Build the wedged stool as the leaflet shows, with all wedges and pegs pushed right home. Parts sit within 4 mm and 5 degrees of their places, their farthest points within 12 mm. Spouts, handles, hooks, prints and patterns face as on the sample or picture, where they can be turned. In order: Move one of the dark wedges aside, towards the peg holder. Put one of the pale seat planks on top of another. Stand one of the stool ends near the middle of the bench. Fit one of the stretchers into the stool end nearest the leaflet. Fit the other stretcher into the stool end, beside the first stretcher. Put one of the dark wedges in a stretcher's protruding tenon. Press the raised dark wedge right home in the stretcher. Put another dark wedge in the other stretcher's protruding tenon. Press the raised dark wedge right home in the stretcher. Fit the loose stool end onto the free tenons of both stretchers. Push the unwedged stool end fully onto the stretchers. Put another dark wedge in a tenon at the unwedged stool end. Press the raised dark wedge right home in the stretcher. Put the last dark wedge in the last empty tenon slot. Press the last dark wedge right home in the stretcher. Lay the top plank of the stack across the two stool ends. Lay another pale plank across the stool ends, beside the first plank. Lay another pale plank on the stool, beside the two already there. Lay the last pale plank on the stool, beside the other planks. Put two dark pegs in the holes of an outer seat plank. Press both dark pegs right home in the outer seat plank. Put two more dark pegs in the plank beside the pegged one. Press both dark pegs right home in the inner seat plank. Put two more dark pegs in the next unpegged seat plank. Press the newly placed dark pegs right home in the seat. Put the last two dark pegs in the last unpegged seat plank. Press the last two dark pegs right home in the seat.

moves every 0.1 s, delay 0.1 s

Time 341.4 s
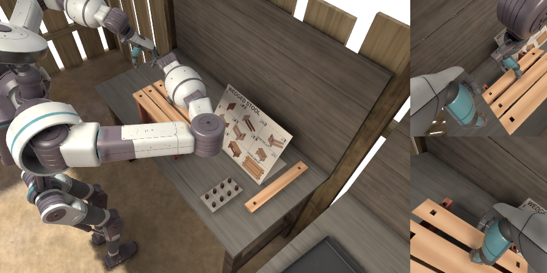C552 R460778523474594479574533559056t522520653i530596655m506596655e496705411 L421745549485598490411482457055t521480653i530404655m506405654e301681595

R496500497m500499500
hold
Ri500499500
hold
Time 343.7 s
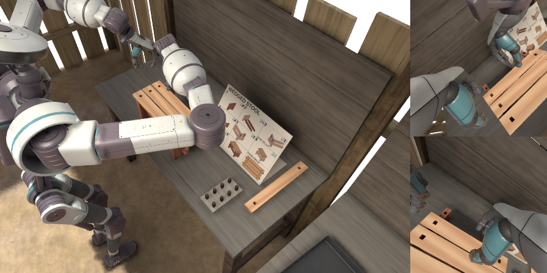C552 R461755523474594479574534559055t522520653i530595654m506595655e497694411 L421745549485598490411482457055t521480653i530404655m506405654e301681595

B498491500
B498488500
B498486500
B498483500
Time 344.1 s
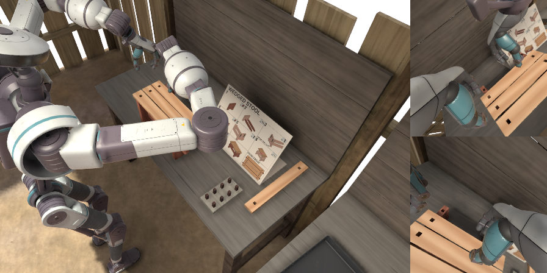C552 R463755519474594479574534559055t522520653i530595654m506595655e499694407 L423745545485598490411482457055t521480653i530404655m506405654e303681591

B498481500
B497479500
B497477500
B497474500
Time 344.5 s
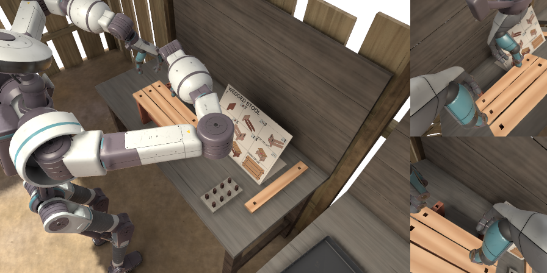C552 R467755512474594479574534559055t522520653i530595654m506595655e503694401 L427745538485598490411482457055t521480653i530404655m506405654e307681585

B496472500
B496470500
B496469500
B496467500
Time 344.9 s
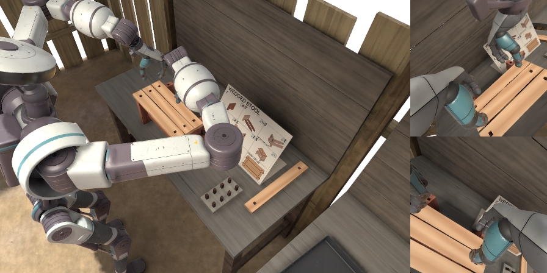C552 R474755501474594479574534559055t522520653i530595654m506595655e509694390 L433745528485598490411482457055t521480653i530404655m506405654e313681574

B495466500
B495464501
B495463501
B495462500
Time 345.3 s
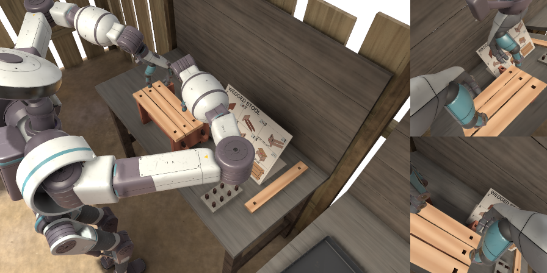C552 R481755489474594479574534559055t522520653i530595654m506595655e516694378 L441745515485598490411482457055t521480653i530404655m506405654e320681562

B495461500
B495460500
B494460500
B494460500
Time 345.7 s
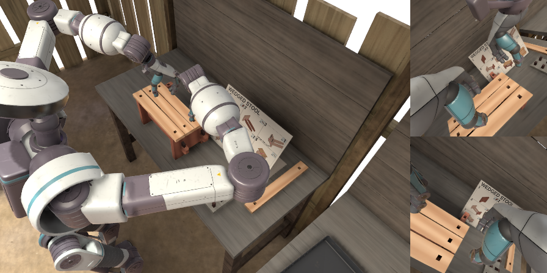C552 R490755474474594479574534559055t522520653i530595654m506595655e525694364 L450745500485598490411482457055t521480653i530404655m506405654e329681547

B495459500
B495459500
B494459500
B494460500
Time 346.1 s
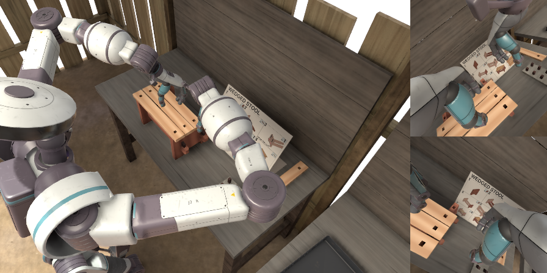C552 R499755459474594479574533559055t522520653i530595654m506595655e534694348 L459745485485598490411482457055t521480653i530404655m506405654e338681532

B495461500
B495461500
B495462500
B495463500
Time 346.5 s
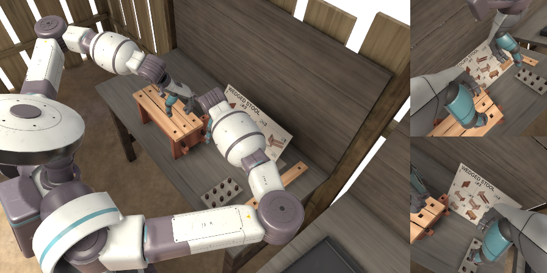C552 R507755444474594479574533559055t522520653i530595654m506595655e543694333 L467745470485598490411482457055t521480653i530404655m506405654e346681517

B495464500
B495465501
B496467501
B496468500
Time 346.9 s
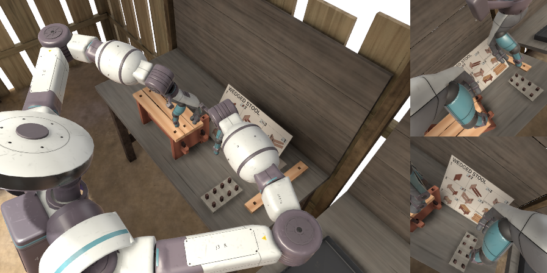C552 R515755431474594479574534559055t522520653i530595654m506595655e551694320 L475745457485598490411482457055t521480653i530404655m506405654e354681504

B496470500
B496472500
B497474500
B497476500
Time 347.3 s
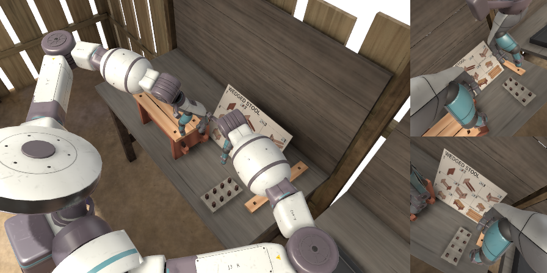C552 R522755420474594479574534559055t522520653i530595654m506595655e557694309 L482745446485598490411482457055t521480653i530404655m506405654e361681492

B497479500
B497481500
B498483500
B498485500
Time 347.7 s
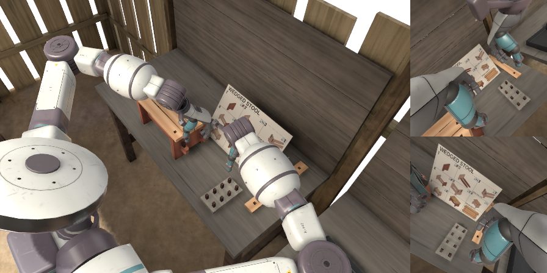C552 R526755412474594479574534559055t522520653i530595654m506595655e562694301 L486745438485598490411482457055t521480653i530404655m506405654e366681484

B498488500
B499491500
B499494500
B499496500
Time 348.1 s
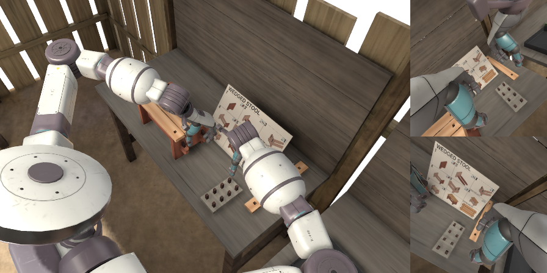C552 R529755408474594479574533559055t522520653i530595654m506595655e565694296 L489745434485598490411482457055t521480653i530404655m506405654e368681479

hold
hold
hold
R504500495501498499500 L505502499500501500500t500502500i500498500m500498500
R508500489502496498500 L513504497500503500500t500506500i500495500m500494500
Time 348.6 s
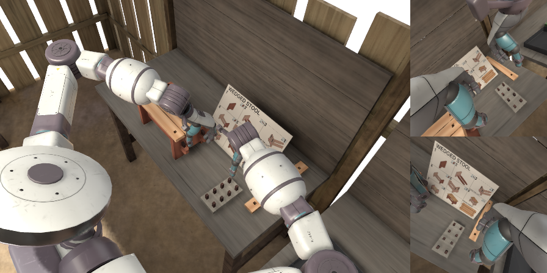C552 R529755407474594479574534559055t522520653i530595654m506595655e565694295 L489745434485598490411482457055t521480653i530404655m506405654e369681479

R515500479504494497500 L524506494501506499500i500494500m500494500
R523500469506491495500 L533508493501508498500
R528500461508489494500e501502437 L542511490501511498500m500498500
R531499456509487494500e497502428 L548513489501512498500
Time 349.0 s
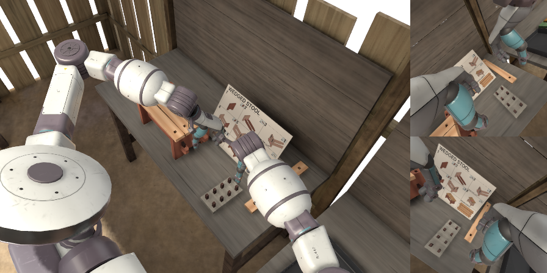C552 R535755400481596482569526567055t522520653i530595654m506595655e567695282 L498748432485599492408483464066t521485653i530399655m506399654e378682479

R533499454509486493500e492504423 L551513489502513497500e547502497
R532501455509486493500e487506424 L551515489501513497500e546504495
R529500460508488494500 L551513489501513497500
R524500466507490495500 L550514489501513497500
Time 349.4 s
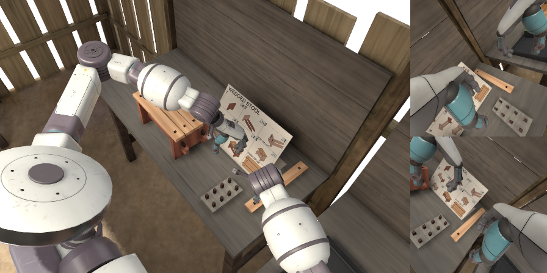C552 R549755381494600493556510582055t522520653i530595654m506595655e564697251 L519753427487599496403486482067t521486653i530398655m506398654e398683478

R517500476505492496500 L550515490501513497500
R512500485503495498500 L550514491501513497500e543509488
R506501493501498499500 L550514491501513497500e543509486
L551514490502513496500e542511485
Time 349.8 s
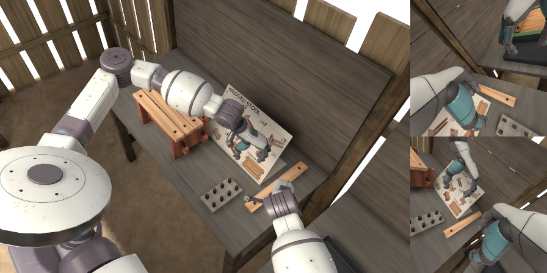C552 R558755370500600500546500589055t522520653i530595654m506595655e558698232 L541759423489599500401489501067t521486653i530398655m506398654e418687474

L551515489502513496500e542514483
L550514490501513497500e541515481
L549514491501513497500e539516479
L545518492501513497500e536520479
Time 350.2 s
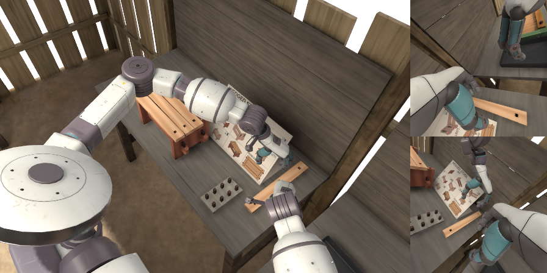C552 R558755370501600500545500589055t522520653i530595654m506595655e558698231 L563765419493600503402493521067t521486653i530398655m506398654e436693467

L537524496502514496500e529524482
L527530501502515496500e520528485
L515538506502516496500e510533490
L506543510501517496500e504536493
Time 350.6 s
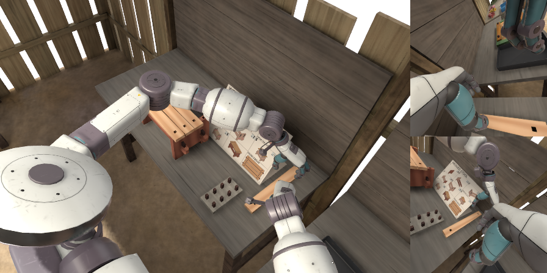C552 R558755369501600500545500589055t522520653i530595654m506595655e558698231 L579775417498600506409496540067t521486653i530398655m506398654e450703458

L500550512501518496500e500540493
L499549513502518496500e500539492
L499547512502517497500e502537489
L498548511502516498500e504536487
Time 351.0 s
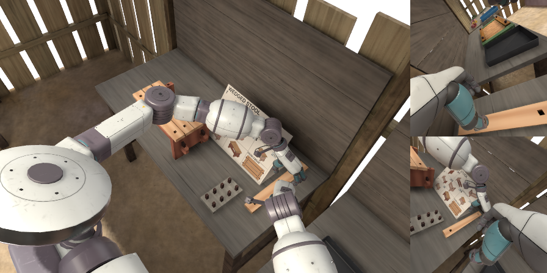C552 R558755370501600500545499589055t522520653i530595654m506595655e558698231 L581794421506600508422499563067t521486653i530398655m506398654e451718455

L500540509502513497500e504529487
L500531507501510498500e504521488
L499521504501506499500
L499512502
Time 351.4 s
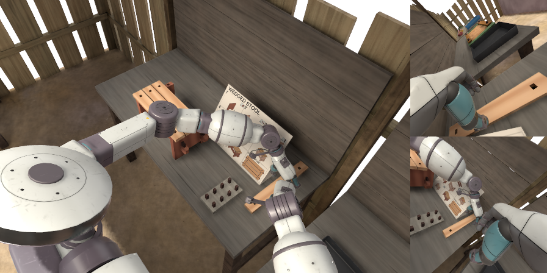C552 R558755370501600500545500589055t522520653i530595654m506595655e558698231 L581811425510599508436501577067t521486653i530398655m506398654e453731449

L500504500
L500502499500500500500
L500501499
hold
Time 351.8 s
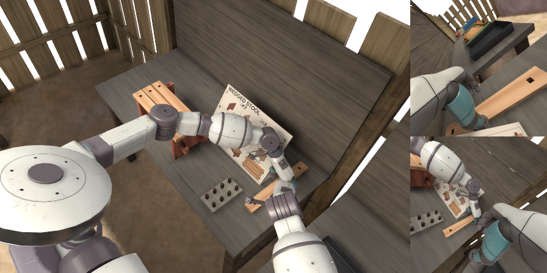C552 R558755370501600500545500589055t522520653i530595654m506595655e558698231 L581815426511599508438500578067t521486653i530398655m506398654e453733448

hold
hold
L501503499
L502508498
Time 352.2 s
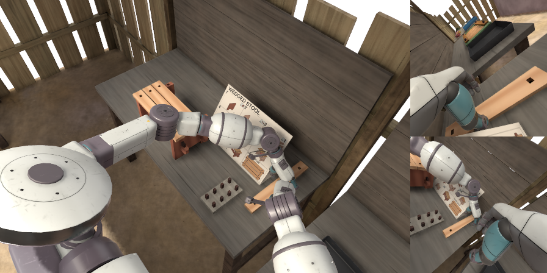C552 R558755370501600500545500589055t522520653i530595654m506595655e558698231 L581815426511599508438500578067t521486653i530398655m506398654e453733448

L503513497
L503514498
L502512498
L501509499
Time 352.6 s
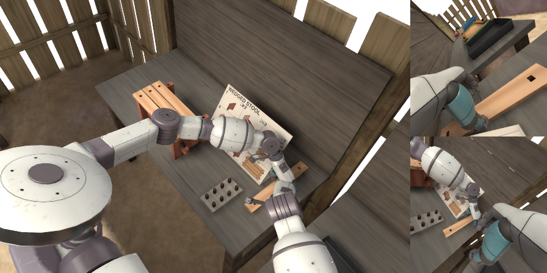C552 R558755370501600500545500589055t522520653i530595654m506595655e558698231 L582820424511599508438500578067t521486653i530398655m506398654e455736446

L501504498
L502501497
L503502496t501500500
L504501496
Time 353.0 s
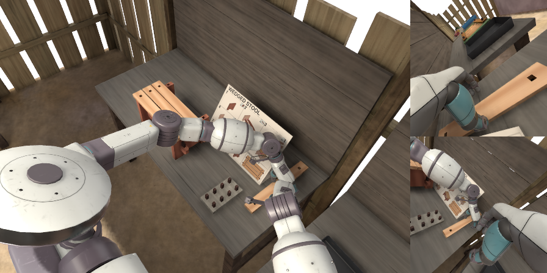C552 R558755370501600500545500589055t522520653i530595654m506595655e558698231 L583821424511599508438500578069t521487653i530398655m506398654e456737444

L502498498
L500495500t501498500
L497495504t501497500
L495498506t500499500
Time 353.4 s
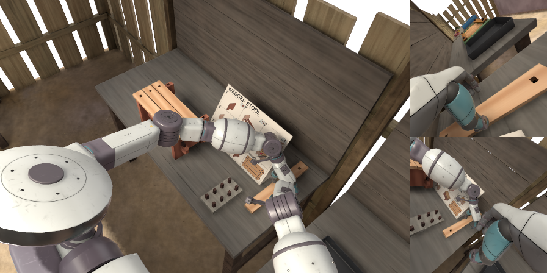C552 R558755370501600500545500589055t522520653i530595654m506595655e558698231 L584820423511599508438500578068t521487653i530398655m506398654e456737444

L496501505e498498503
L499503501
L501505500
L500509499
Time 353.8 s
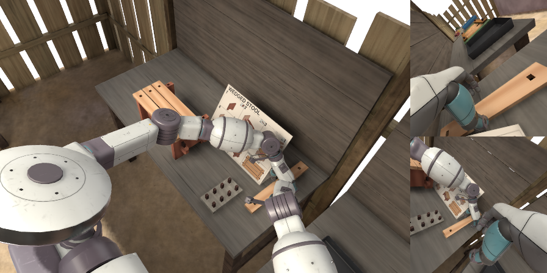C552 R558755370501600500545500589055t522520653i530595654m506595655e558698231 L582820425511599508438501578068t521486653i530398655m506398654e455736445

L500509500
L500510500
L500511500
L501508500t501499500i500502500m500502500
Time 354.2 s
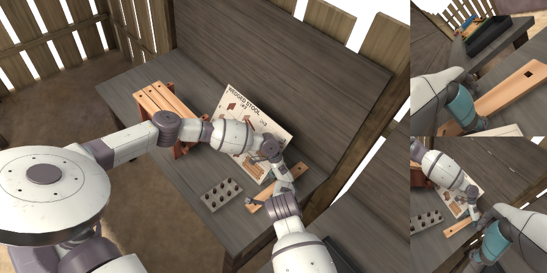C552 R558755369501600500545500589055t522520653i530595654m506595655e558698231 L582824424511599509438500578070t521488653i530398655m506398654e455738444

L499501503i500505500m500505500
L496501505i499508500m500508500
L496500504i500511500m500510500
Lt500498500i500502500m500502500
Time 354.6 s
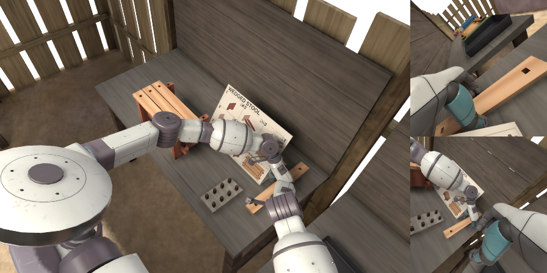C552 R558755369501600500545500589055t522520653i530595654m506595655e558698231 L582825426511599509438500578063t521487653i530404655m506404654e455739444

Lt500491500i500502500m500499500
Lt501483499i500506499m500502499
L500501500t501477498i500512498m500506499
Lt501480497i500512498m500508499
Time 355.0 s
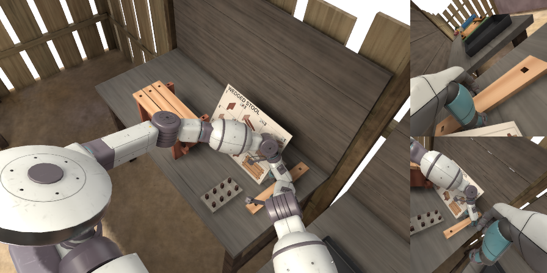C552 R558755370501600500545500589055t522520653i530595654m506595655e558698231 L581825426511599509438500578049t522478653i530409654m506408654e454739444

Lt501480496i499515497m500508499
Lm500509498
hold
Lt502480496
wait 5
L500501501
hold
hold
L500498500
L500494500
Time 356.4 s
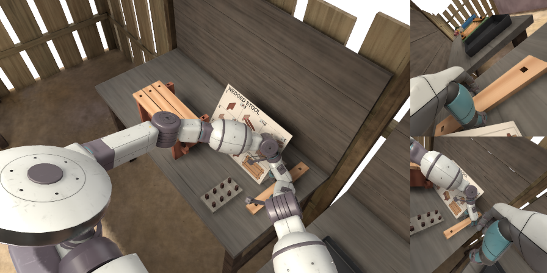C552 R558755370501600500545500589055t522520653i530595654m506595655e558698231 L581825426511599508438500578046t522477653i529410654m506410654e454739444

L500485500
L500475500e498485509
L500464500e497479512
L500456500e496476514
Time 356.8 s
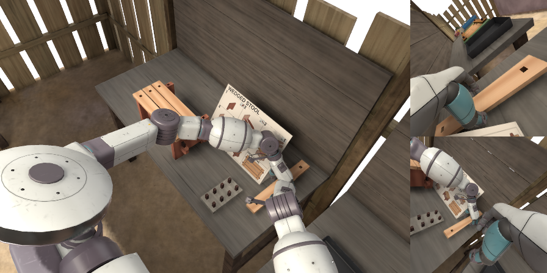C552 R558755370501600500545500589055t522520653i530595654m506595655e558698231 L581819426511599508438500578046t522477653i529410654m506410654e453736447

L499450500e496474514
L499447500e496472513
L500444501e497470512
L500445500t500479496i500514497e498472510
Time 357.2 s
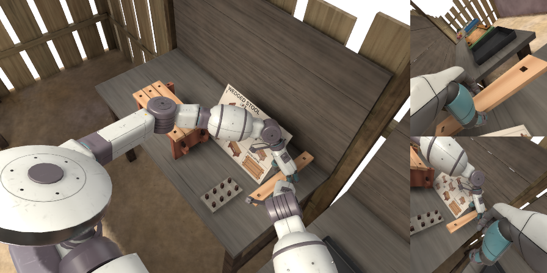C552 R558755370501600500545500589055t522520653i530595654m506595655e558698231 L581799426511599509438500578046t522477653i529410654m506410654e451725453

L500445500e498472508
L500444500e499471507
L500444500e500471505
L499447500e500473504
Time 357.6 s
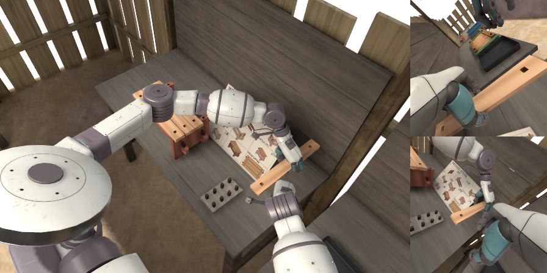C552 R558755370501600500545500589055t522520653i530595654m506595655e558698231 L581775426511599509438500578046t521477653i530410654m506410654e450713457

L499447502e499473504
L497450503500499500500e497474505
L491460509499496500500e489478509
L484470517499492500500
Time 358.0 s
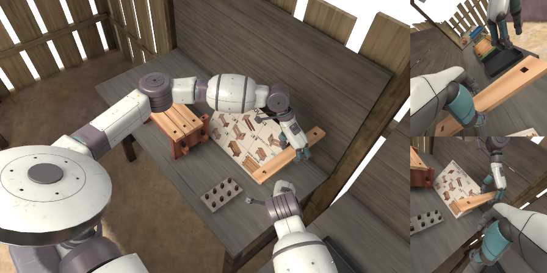C552 R558755370501600500545500589055t522520653i530595654m506595655e558698231 L580754427511599509437500578046t521477653i530410654m506410654e449701459

L474484526500489500500
L467495532500486501500
L464501537500484500500e455493524
L463503538500484500500e452492522
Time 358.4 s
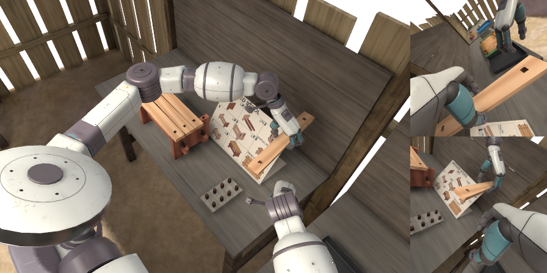C552 R558755369501600500545500589055t522520653i530595654m506595655e558698231 L570746437509599510426500567046t521477653i530410654m506410654e437696466

L461505538499483500500e452494520
L462504537499483500500e453495517
L462504537500483501500e455496514
L462505538500484501500e457496511
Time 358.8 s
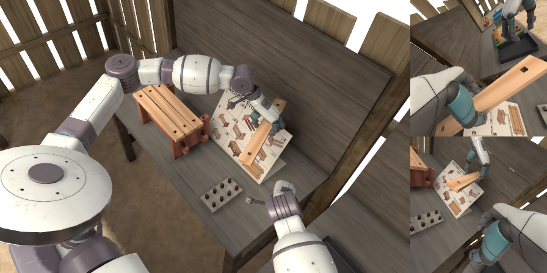C552 R558755370501600500545500589055t522520653i530595654m506595655e558698231 L554748453507599511411501547046t521477653i530410654m506410654e416693475

L462505538500484500500e457496509
L462504538500483500500e458497507
L462505538500483501500e460498506
L462505538500483501500e461498504
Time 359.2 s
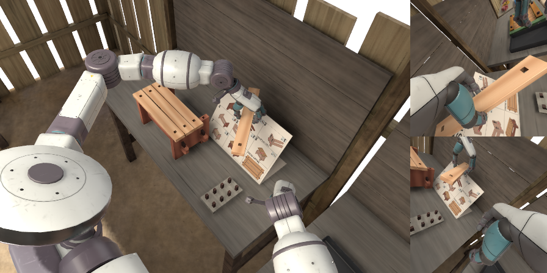C552 R558755370501600500545500589055t522520653i530595654m506595655e558698231 L537750469503599512403500523046t521477653i530410654m506410654e397692479

L462505538500483501500e462499503
L463502538501483500500e463499501
L462506537500483501500e465501500
L462504538500483500500e466500499
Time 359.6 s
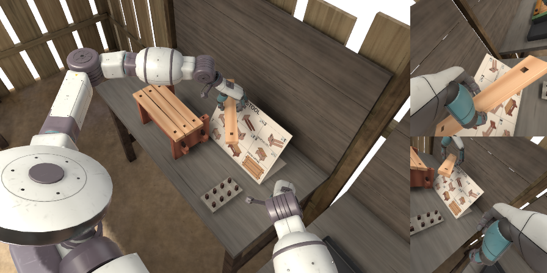C552 R558755370501600500545500589055t522520653i530595654m506595655e558699231 L521753486500599513400500498046t521477653i530410654m506410654e381692480

L462505538500484500500e468501498
L462505538501484501500e470502497
L463503539501483501500e473501497
L462505538500483501500e473501496
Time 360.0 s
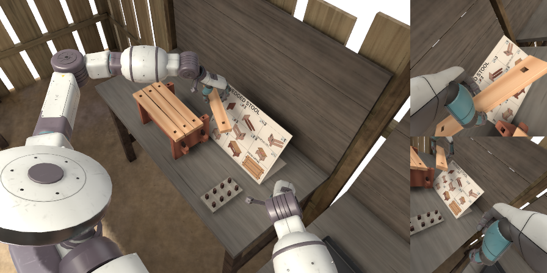C552 R558755370501600500545500589055t522520653i530595654m506595655e558698231 L504754502496599512404500473046t521477653i530410654m506410654e367692479

L462506538500483500500e475502496
L463503538501483500500e477501496
L464512535501485501500e480504496
L467516531500488501500e483505496
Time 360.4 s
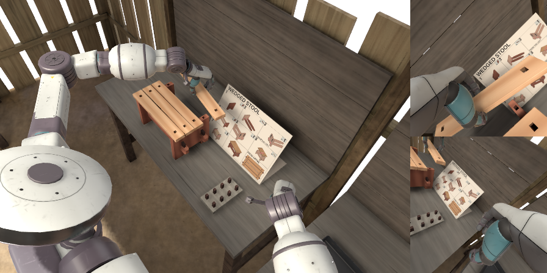C552 R558755370501600500545500589055t522520653i530595654m506595655e558698231 L488757519493599511413500450046t521477653i530410654m506410654e356693477

L474521525500492500500e485505496
L479529519501495500500e491507498
L486530511501497501500
L492522506
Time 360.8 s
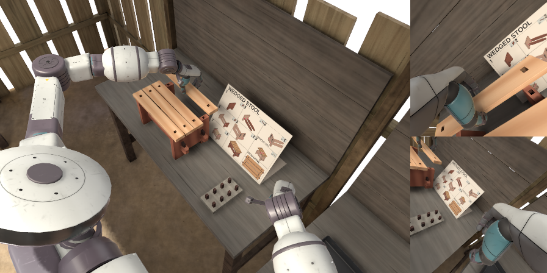C552 R558755370501600500545500589055t522520653i530595654m506595655e558698231 L476767530492599509421499439046t521477653i530410654m506410654e350696476

L497515502500500500500
L499510500
hold
L500500499
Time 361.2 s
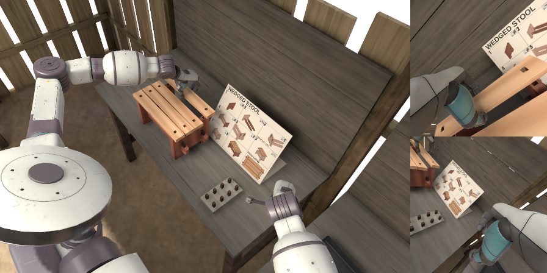C552 R558755370501600500545500589055t522520653i530595654m506595655e558698231 L474774532491599509422499438046t521477653i530410654m506410654e350698476

hold
hold
L500501500
L500503499501500500500
L500506499
